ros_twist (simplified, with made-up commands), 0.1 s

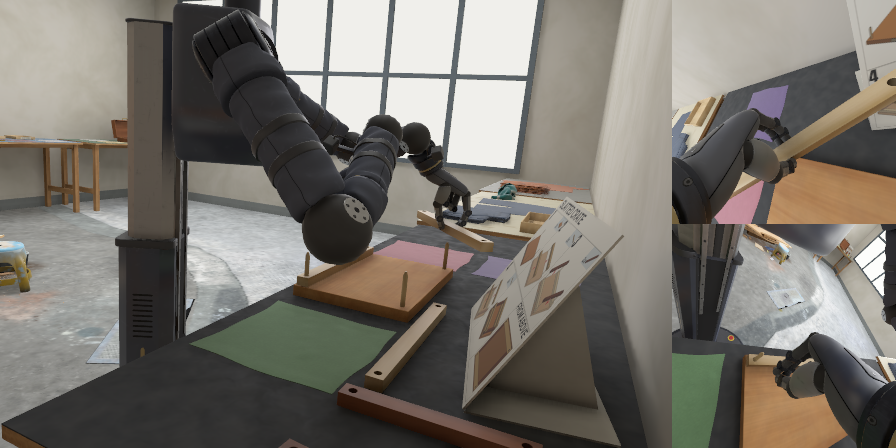R 262 -41 963, -1 0 -100, -51 86 0, 0, tips 15 41 124, 23 50 125, 6 50 125, -10 41 61, -22 40 55. L 543 91 959, 0 0 -100, -99 -12 0, 23, tips 15 -27 124, 24 -65 125, 6 -65 125, -10 -42 56, -22 -42 51. Base. Camera 185 -1035 1160, 8 98 -19, 100 -6 8

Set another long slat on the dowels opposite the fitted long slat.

right_twist: {linear: {x: 0.000, y: 0.000, z: 0.000}, angular: {x: 0.00, y: 0.00, z: 0.00}}
right_gripper: {position: 0.000}
right_thumb: {thumb_x: 0.000, thumb_y: 0.000, thumb_z: 0.000}
right_index: {index_x: 0.000, index_y: 0.000, index_z: 0.000}
right_middle: {middle_x: 0.000, middle_y: 0.000, middle_z: 0.000}
right_ring: {ring_x: 0.000, ring_y: 0.000, ring_z: 0.000}
right_little: {little_x: 0.000, little_y: 0.000, little_z: 0.000}
left_twist: {linear: {x: -0.118, y: -0.119, z: 0.000}, angular: {x: 0.00, y: 0.03, z: -1.18}}
left_gripper: {position: 0.008}
left_thumb: {thumb_x: 0.000, thumb_y: 0.000, thumb_z: 0.000}
left_index: {index_x: 0.000, index_y: 0.000, index_z: 0.000}
left_middle: {middle_x: 0.000, middle_y: 0.000, middle_z: 0.000}
left_ring: {ring_x: 0.000, ring_y: 0.000, ring_z: 0.000}
left_little: {little_x: 0.000, little_y: 0.000, little_z: 0.000}
cmd_vel: {linear: {x: 0.000, y: 0.000}, angular: {z: 0.00}}
